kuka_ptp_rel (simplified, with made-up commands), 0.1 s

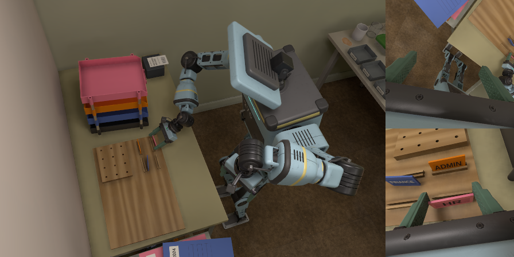R joints 68 41 -95 107 -4 -62 93, 516 -168 46, 80 6 -60, 8 -100 0, 75. L joints 10 136 28 95 139 -100 50, 358 371 569, 1 -1 -100, 45 -89 1, 110. Torso joints 488. Base. Camera 712 762 1611, -22 -51 -83, -96 28 8

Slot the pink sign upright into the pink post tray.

R: GRIP(63.4)
